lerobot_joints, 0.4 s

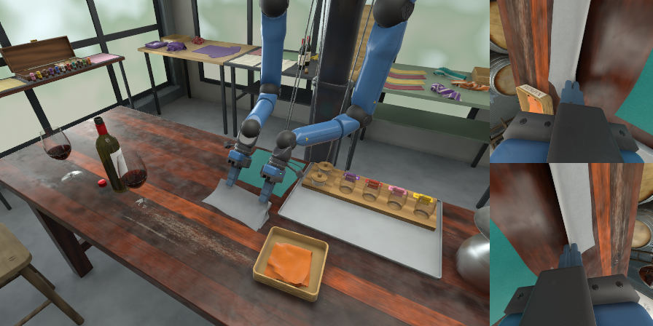R joints -19 -5 97 -14 -57 -67, 519 -109 41, 61 0 -79, 79 0 61, 2. L joints -29 -1 93 -20 -59 -56, 518 44 40, 61 -1 -79, -79 0 -61, 2. Torso joints 746. Base. Camera 1130 426 724, -64 -49 -59, -60 80 -1
{"right_j1.pos": -19.3, "right_j2.pos": -5.3, "right_j3.pos": 97.1, "right_j4.pos": -13.7, "right_j5.pos": -56.7, "right_j6.pos": -66.9, "right_grip.pos": 2, "left_j1.pos": -29.3, "left_j2.pos": -1.3, "left_j3.pos": 92.8, "left_j4.pos": -19.9, "left_j5.pos": -59.2, "left_j6.pos": -55.5, "left_grip.pos": 2, "t1.pos": 745.9, "forward.pos": 0.0, "left.pos": 0.0, "turn_left.pos": 0.0}

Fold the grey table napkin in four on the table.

{"right_j1.pos": -20.8, "right_j2.pos": -8.7, "right_j3.pos": 96.9, "right_j4.pos": -17.2, "right_j5.pos": -50.9, "right_j6.pos": -63.0, "right_grip.pos": 5, "left_j1.pos": -31.5, "left_j2.pos": -4.5, "left_j3.pos": 92.4, "left_j4.pos": -24.3, "left_j5.pos": -54.2, "left_j6.pos": -50.3, "left_grip.pos": 4, "t1.pos": 745.9, "forward.pos": 0.0, "left.pos": -0.1, "turn_left.pos": 0.0}
